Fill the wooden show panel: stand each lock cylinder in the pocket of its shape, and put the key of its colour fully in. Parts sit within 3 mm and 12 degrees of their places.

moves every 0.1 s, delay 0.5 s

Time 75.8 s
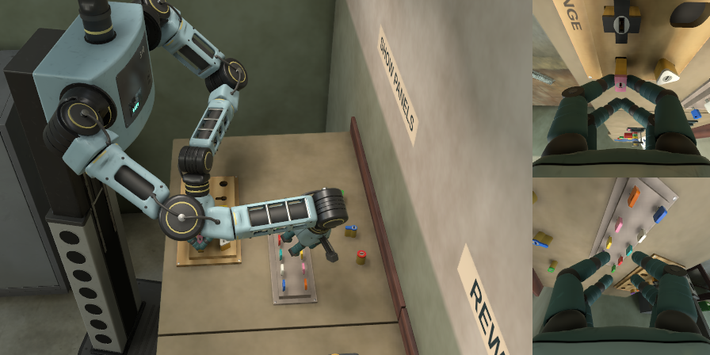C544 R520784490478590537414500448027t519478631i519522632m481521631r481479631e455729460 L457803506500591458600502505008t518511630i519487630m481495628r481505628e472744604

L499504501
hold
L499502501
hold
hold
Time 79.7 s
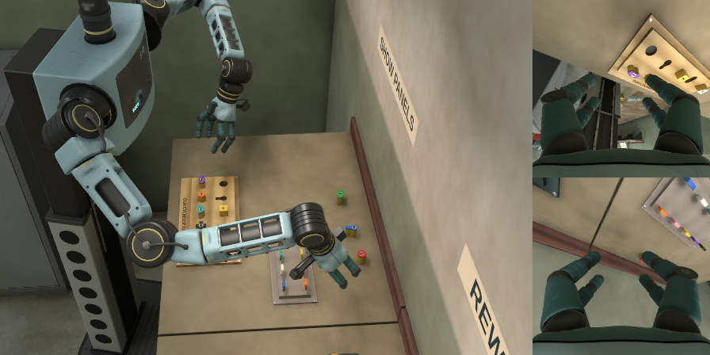C544 R538772460534591524442500581053t519465631i519535631m481535631r481466631e443732446 L461784585465590475558500419064t518540631i519460631m481460631r481540631e454705665

B498497517
B497495530
B496493541
B495491551
B494489560
B493488568
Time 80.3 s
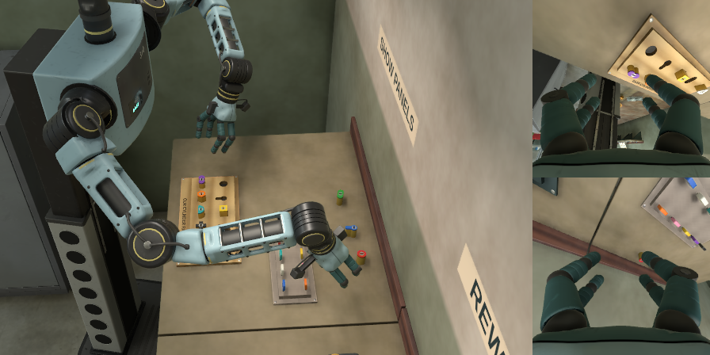C544 R539772462534591525441500580053t519465631i519535631m481535631r481466631e443732446 L461784585466590475559500419064t518540631i519460631m481460631r481540631e454706665

B492487573
B492487576
B493487578
B493487578
B492487575
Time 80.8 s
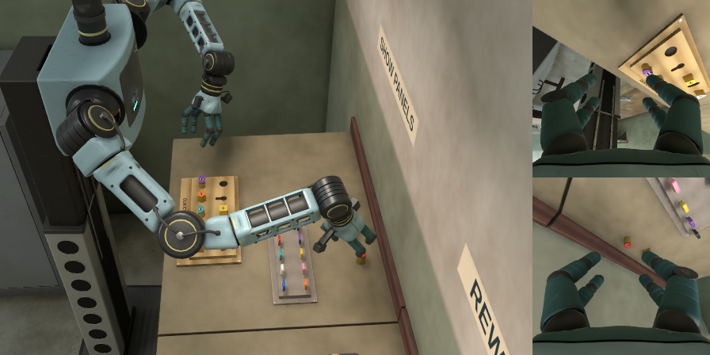C544 R549772485529591530427500568053t519465631i519535631m481535631r481466631e456732451 L450784592471590469573500431064t518540631i519460631m481460631r481540631e431706669

B493487570
B494489563
B494491555
B495492545
B496494534
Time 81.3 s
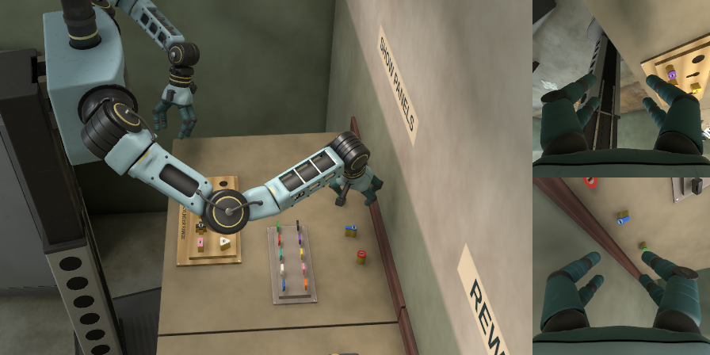C544 R556772525519591537410500545053t519465631i519535631m481535631r481466631e477732466 L430784599481590462589500455064t518540631i519460631m481460631r481540631e391706667

B498496523
B499498511
hold
hold
hold
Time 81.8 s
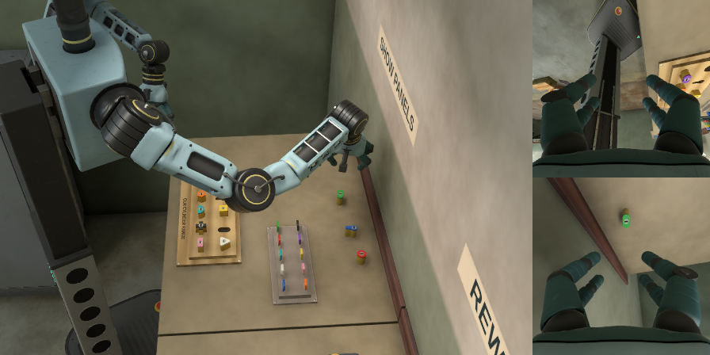C544 R553772553511591540403500525053t519465631i519535631m481535631r481466631e489732481 L415784600489590459597500475064t518540631i519460631m481460631r481540631e360706657

hold
R498504501
R497510503
R497522504501499500500
R498532503
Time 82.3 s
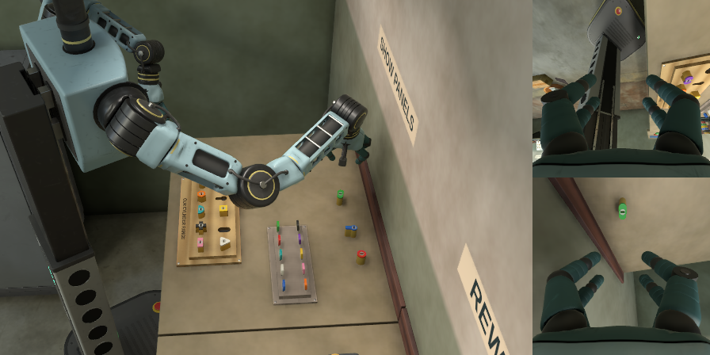C544 R553772557509591541402500522053t519465631i519535631m481535631r481466631e491732484 L413784600491590458597500477064t518540631i519460631m481460631r481540631e355706655

R498542501
R498546500
R498547499
R499542499
R499533499
R499522499
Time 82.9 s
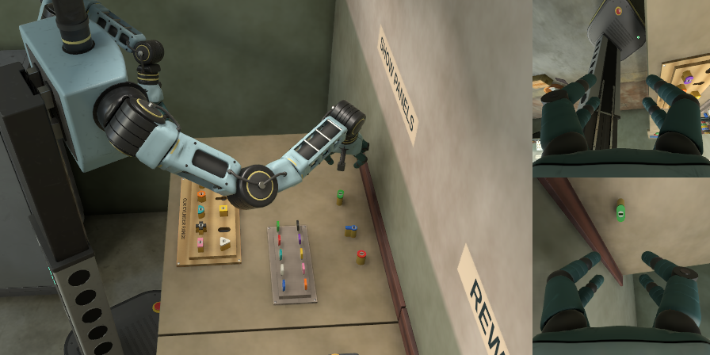C544 R552779559509591541402500521053t519465631i519535631m481535631r481466631e490734485 L413784600491590458597500477064t518540631i519460631m481460631r481540631e355706655

R499512499
hold
hold
hold
hold
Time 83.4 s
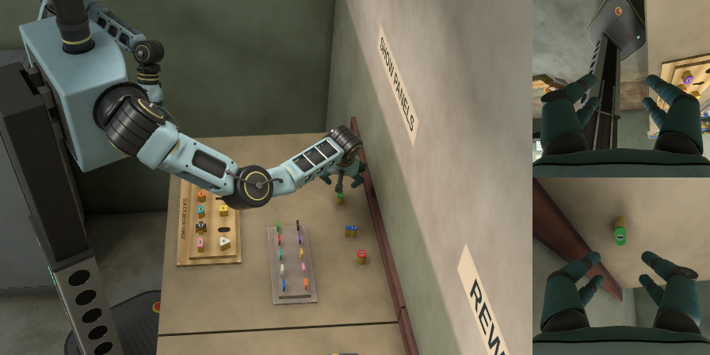C544 R552797559509591542402500521053t519465631i519535631m481535631r481466631e488738489 L413784600491590459597500477064t518540631i519460631m481460631r481540631e355706655

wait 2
R500508498t500512500i500488500m500488500r500512500
R500516497500501500500
R500520497t500512500i500488500m500488500r500512500
R499517498t500513500i500487500m500487500r500512500
R499511499t500512500i500487500m500488500r500512500
Rt500506500i500491500r500509500
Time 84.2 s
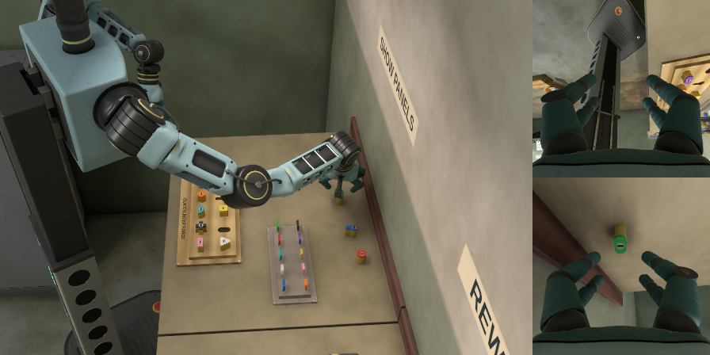C544 R552800559509591542402500521053t519465631i519535631m481535631r481466631e487738490 L413784600491590458597500477064t518540631i519460631m481460631r481540631e355706655

Rt500506498i500491497m500491497r500508498
Rt500512494i500482491m500483492r500516492
Rt500519490i500473485m500475486r500524486
Ri500473485r500521488
R497496499500499500500t500518491i500472485
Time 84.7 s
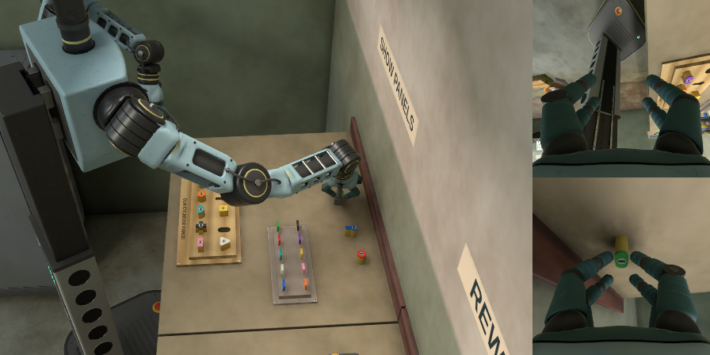C544 R552807558509591541402500522017t519484631i519518631m481518631r481482631e487739492 L413784600491590458597500477064t518540631i519460631m481460631r481540631e355706655

R492490497500496500500t500517492
R483482493500490500500
R470475488500482500500
R458476484500475500500
R449483481500469500500e490506464
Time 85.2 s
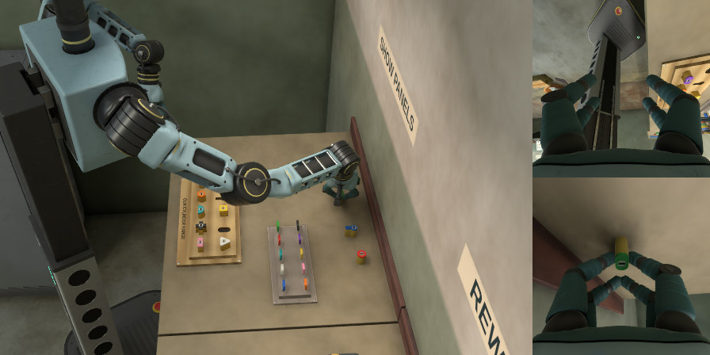C544 R552808558509591541402500522010t519488630i519514631m481505627r481494627e486739493 L413784600491590458597500477064t518540631i519460631m481460631r481540631e355706655

R445491480500466500500
R444496480500465501500
R444499479500465501500
R444500479500465501500
R443500478500465501500
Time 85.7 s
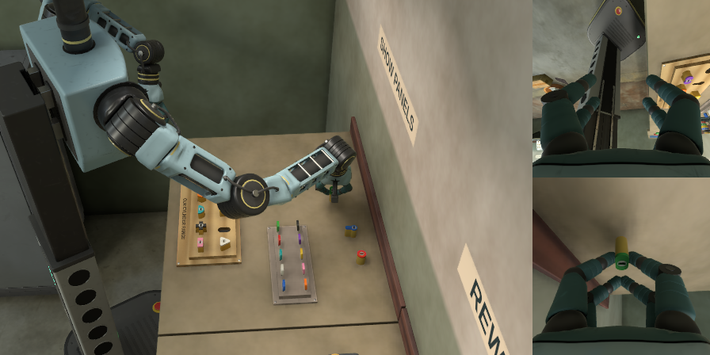C544 R544801556502591542400500505010t519488630i519514631m481505627r481494627e485740482 L413784600491590458597500477064t518540631i519460631m481460631r481540631e355706655

R443499478500465501500
R444499477500464502500
R444500477500464502500
R445499477500465501500
R445500477500465501500
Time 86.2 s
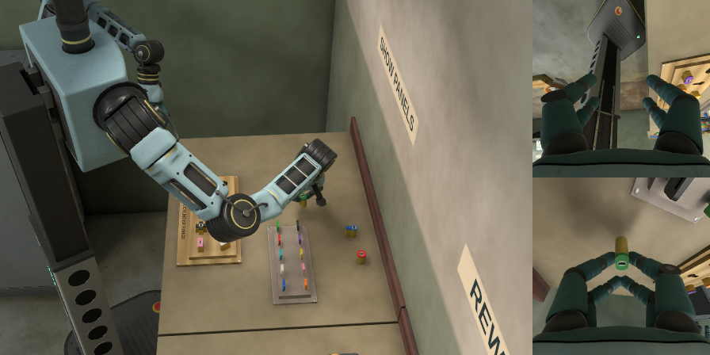C544 R520799547483591538410501457010t519488630i519514631m481505627r481494627e480741468 L413784600490590458597500477064t518540631i519460631m481460631r481540631e355706655

R445499477500465501500
R446499477500465501500
R448499477500466501500
R451499478500468501500
R460501482500474501500
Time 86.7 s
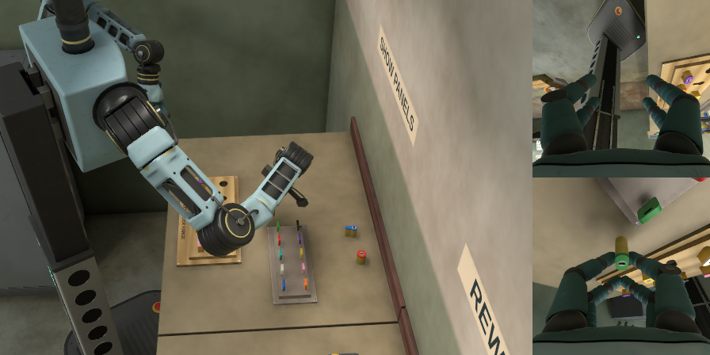C544 R496799538466591524442500418010t519488630i519514631m481505627r481494627e477739459 L413784600490590458597500477064t518540631i519460631m481460631r481540631e355706655

R473503488500482501500
R485504493499490500500
R493505497
R497504499
hold
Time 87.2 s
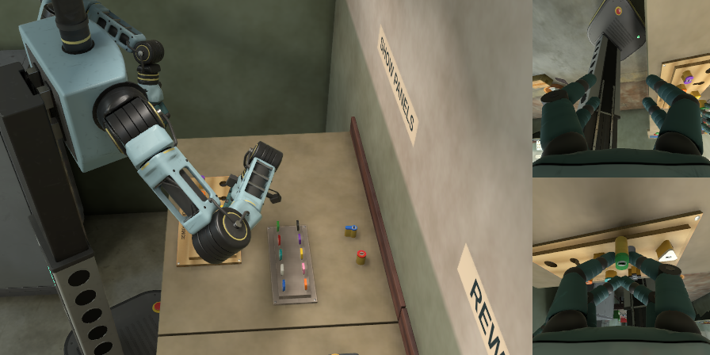C544 R474799528458591505488500401010t519488630i519514631m481505627r481494627e475736453 L413784600490590458597500477064t518540631i519460631m481460631r481540631e355706655

hold
hold
hold
hold
hold
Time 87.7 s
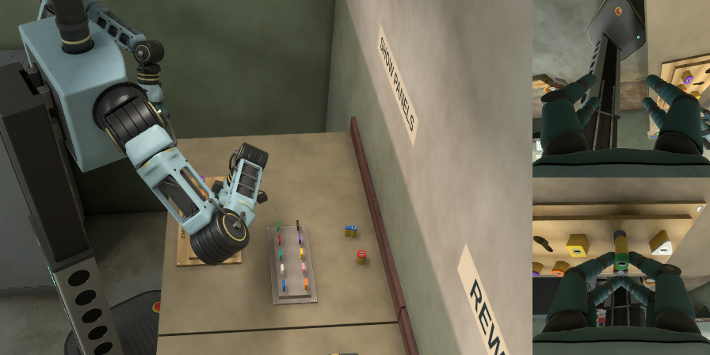C544 R467801525458591497505499400010t519488630i519514631m481505627r481494627e475737453 L413784600491590458597500477064t518540631i519460631m481460631r481540631e355706655

hold
R500500500500499500500
R501502501498498501500t500517493i500471484
R501504502497497501500
R500505501
R500505500
R500505499e497505502
R499505499
R499505500
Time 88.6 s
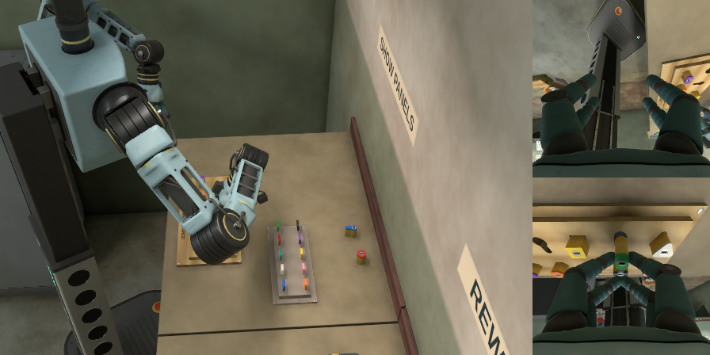C544 R467801525457590496506498400010t519487630i519514631m481505627r481494627e475737454 L413784600491590459597500477064t518540631i519460631m481460631r481540631e355706655

R499506500
R499506499
R499504499
R499502499
hold
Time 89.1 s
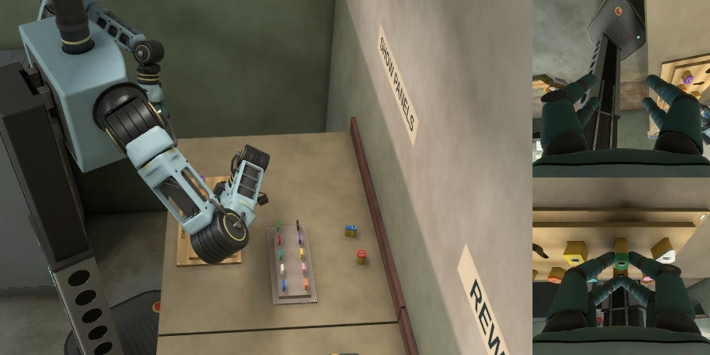C544 R467804526457590494508497400010t519487630i519514631m481505627r481494627e474740456 L413784600491590459597500477064t518540631i519460631m481460631r481540631e355706655

hold
R500501499t500509497i500485494m500491496r500509496
R500499499t501500500i500501500m500499500r500499500
R500493499t500498500i500502500m500502500r500498500
R501487499500502500500t500496500i500504500m500504500r500496500
R506479498500507500500t500489500i500509499m500513501r500489501
R512475497500513500500t500476500i500522500m500526503r500475503
R520480495500521500500t500479500i500520500m500527503r500474503
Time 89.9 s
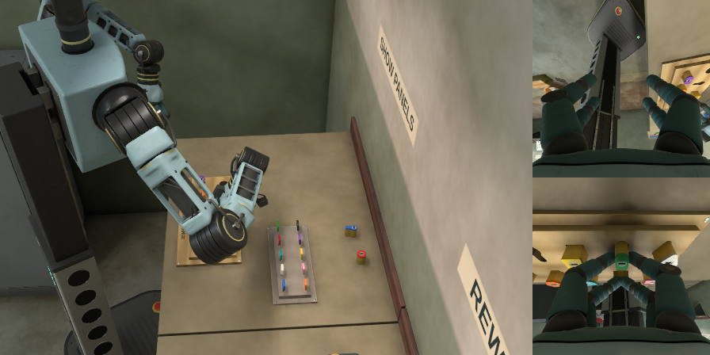C544 R467805526457590494508497400011t519487630i519514631m481505627r481494627e474740456 L413784600491590458597500477064t518540631i519460631m481460631r481540631e355706655

R527488494500528500500i500514500m500521502r500480502
R533496493500532500500r500489501
R535499492501534500500t500499500
R536499492501534500500m500503500r500497500
R535499492500535500500r500498500
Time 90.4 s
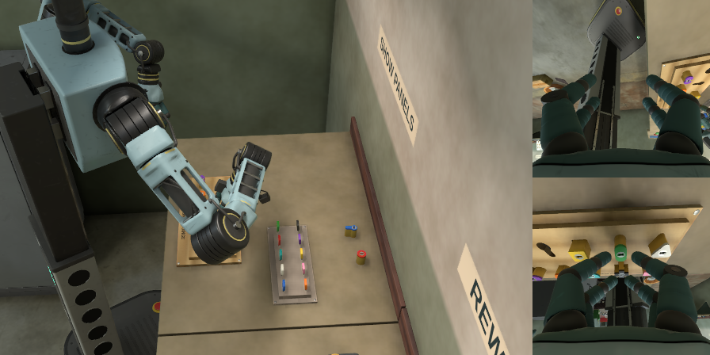C544 R469800525457590497501497400033t519476631i519524631m481516629r481483629e475738454 L413784600491590458597500477064t518540631i519460631m481460631r481540631e355706655

R536499492500535499500
R536500492500535499500
R536500492501534499500
R536500491500534499500
R536499492500534499500
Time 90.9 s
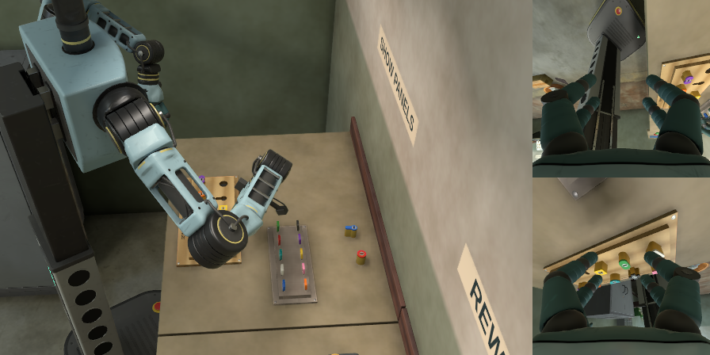C544 R483797523460590516457497410060t519462631i519538631m481537631r481463631e474731446 L413784600491590458597500477064t518540631i519460631m481460631r481540631e355706655

R537499491500534499500
R537500491500534499500
R537500491500535499500e496498496
R536500491500535499500
R536499490500535499500
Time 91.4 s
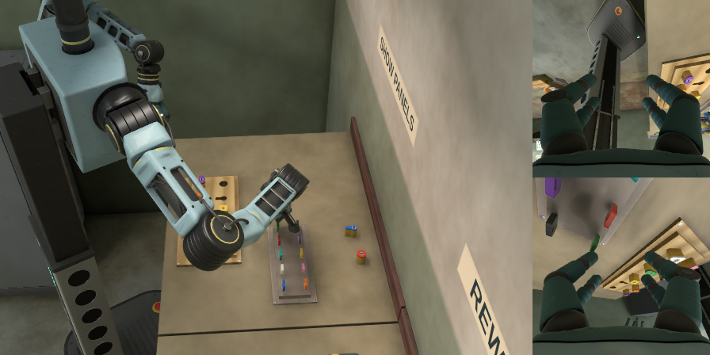C544 R499797520473590534418497443060t519462631i519538631m481538631r481462631e473725440 L413784600491590458597500477064t518540631i519460631m481460631r481540631e355706655

R536499490500534499500
R537499490500534499500
R537499489500534499500
R537499489500535499500
R536499488499535499500
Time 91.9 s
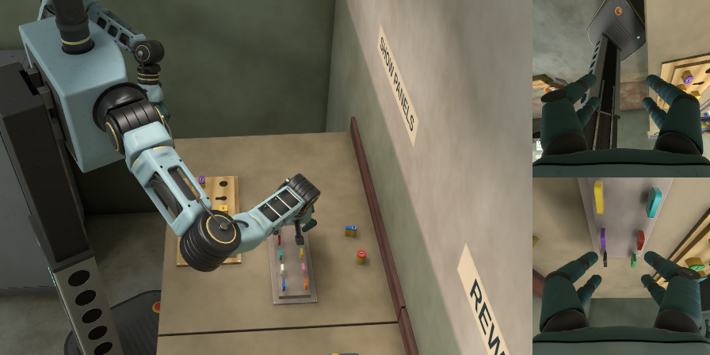C544 R516797517494590542400498491060t519462631i519538631m481538631r481462631e471723438 L413784600491590459597500477064t518540631i519460631m481460631r481540631e355706655

R536500489499535499500
R536499488499535499500
R536499488499535499500
R536499488499535499500
R535499488499534499500
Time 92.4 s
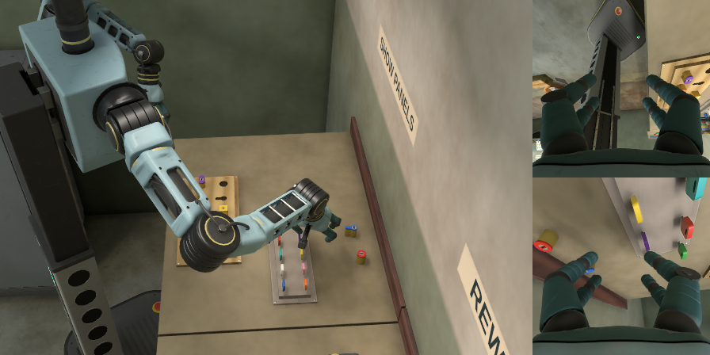C544 R532797512516590540409498540060t519462631i519538631m481538631r481462631e471724439 L413784600491590459597500477064t518540631i519460631m481460631r481540631e355706655

R534499488499534499500
R533500488499533499500
R527503490499528499500
R520507492499521499500
R511508496500513499500
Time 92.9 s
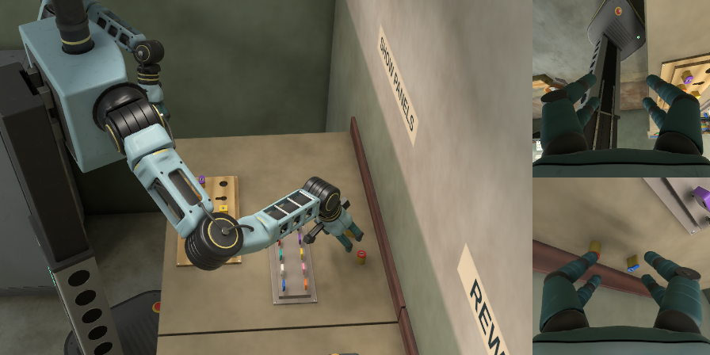C544 R549797506533591526440499580060t519462631i519538631m481538631r481462631e473730444 L413784600491591459597500477064t518540631i519460631m481460631r481540631e355706655

R504508498
R500505499
hold
hold
hold
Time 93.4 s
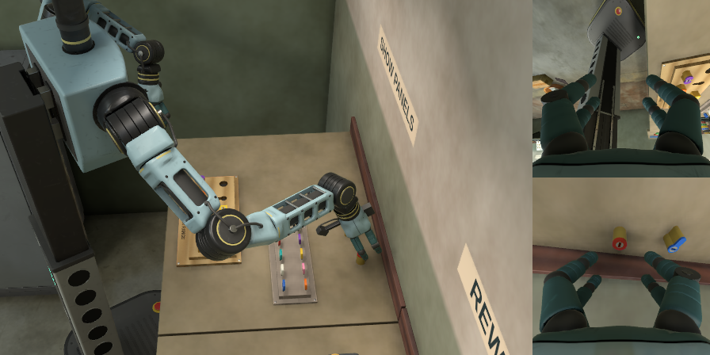C544 R562798501541591508481500598060t519462631i519538631m481538631r481462631e477736454 L413784600491591459597500477064t518540631i519460631m481460631r481540631e355706655

hold
hold
hold
hold
hold
R499499500
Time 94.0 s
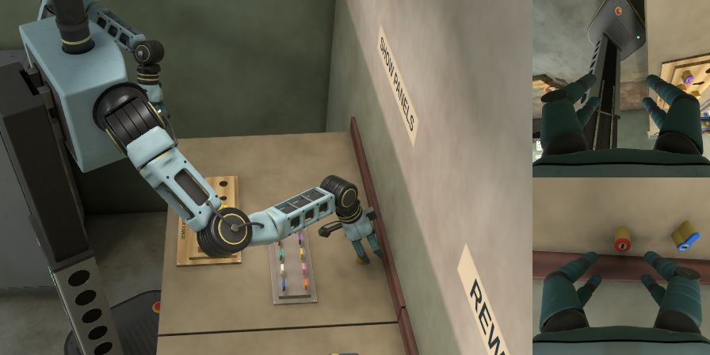C544 R563800501542590506486500599060t519462631i519538631m481538631r481462631e477737456 L413784600490590459597500477064t518540631i519460631m481460631r481540631e355706655

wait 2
R498508500t500512500i500488500m500488500r500512500
R498516500
R498520500t500512500i500488500m500488500r500512500
R498517500t500512500i500488500m500488500r500512500
R499511499t500512500i500488500m500488500r500512500
Rt500512500i500488500m500488500r500512500
Rt500505500i500494500m500494500r500506500
Rt500504498i500493497m500494497r500506497
R499500500t500509496i500483493m500487494r500513494
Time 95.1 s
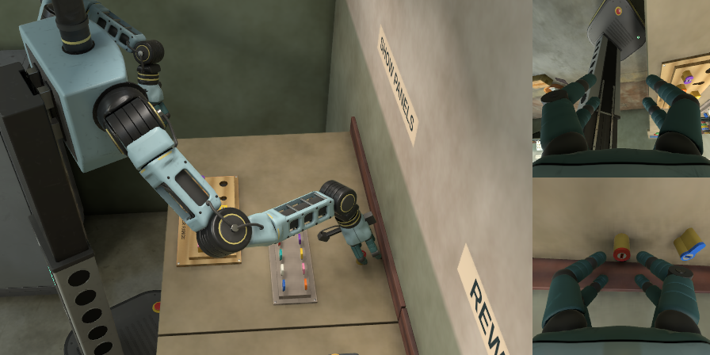C544 R563805501542591506486500599036t519474631i519527631m481527631r481473631e476739457 L413784600491590459597500477064t518540631i519460631m481460631r481540631e355706655

Rt500515493i500475488m500480490r500520490
Ri500477489m500484492r500516492
R499498500t500516493i500475489m500488494r500512494
R498493500
R497486501500499500500
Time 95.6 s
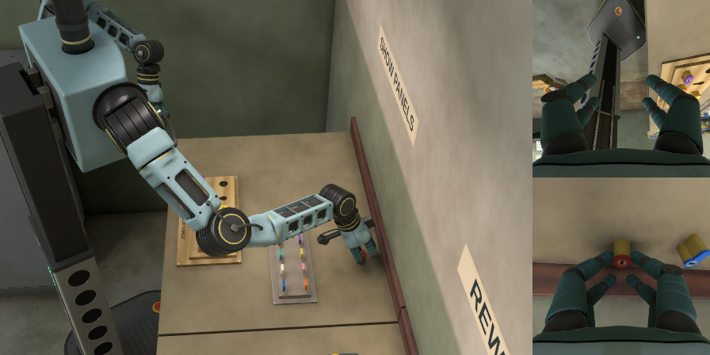C544 R563807501542590506486500599019t519483631i519519631m481514630r481486630e476740458 L413784600491590459597500477064t518540631i519460631m481460631r481540631e355706655

R489475508500494500500
R478466516500489500500
R463463527500482500500
R451466537500476500500
R443476543500471501500
